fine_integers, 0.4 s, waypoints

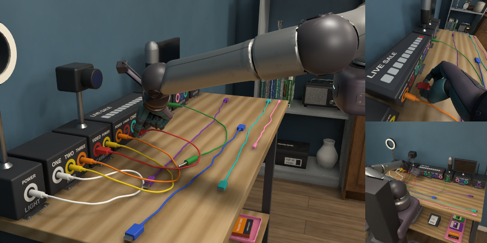R 630 142 848, 50 -2 -87, -3 -100 1, 6, tips 15 32 124, 15 61 125, 7 45 62, -10 43 55, -23 42 50. Base. Camera 184 998 1196, 33 -89 -32, -94 -35 0
62971,14225,84802,30193,-410,8098,642,1519,3170,12427,1539,6129,12545,654,4496,6218,-1045,4288,5535,-2251,4228,5033,0,0,0

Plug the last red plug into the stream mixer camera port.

63430,13748,84711,28336,-1202,13348,0,1672,4564,12020,1749,4670,12077,650,4504,6220,-1079,4339,5611,-2218,4226,5021,-2,0,0
